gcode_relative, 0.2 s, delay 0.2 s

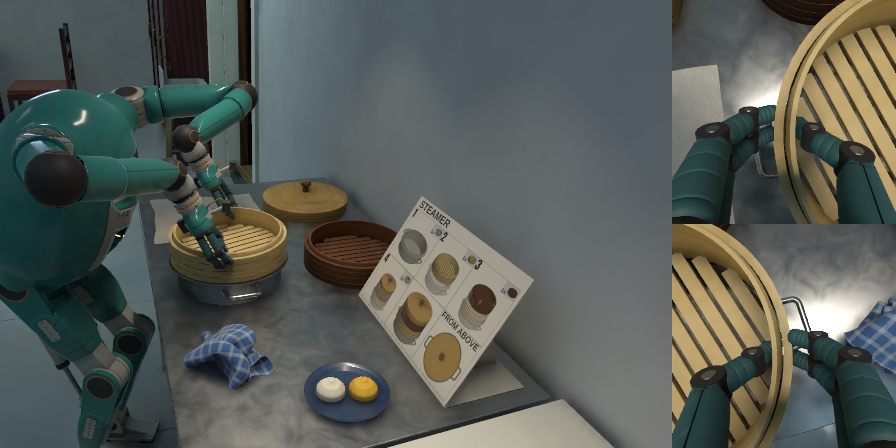R 450 -211 137, 47 8 -88, 16 -99 0, 8, tips 0 -14 145, 12 11 146, -12 12 146. L 402 63 134, 46 8 -89, 17 -99 0, 9, tips 0 13 145, 12 -12 146, -12 -13 147. Base. Camera 728 -1331 764, -2 91 -42, 100 5 6

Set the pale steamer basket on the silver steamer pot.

T1 G91 G1 X0.7 Y-0.5 Z-0.6 A-0.3 B0.0 C0.0 S6.9
T1 M100 (thumb) 0.0 -25.4 12.8
T1 M100 (index) 0.0 19.6 9.4
T1 M100 (middle) 0.0 21.2 10.6
T2 G91 G1 X-0.2 Y0.0 Z-1.0 A0.0 B0.0 C0.0 S0.0
T2 M100 (thumb) 0.0 27.4 14.4
T2 M100 (index) 0.0 -21.3 10.0
T2 M100 (middle) 0.0 -22.3 10.1
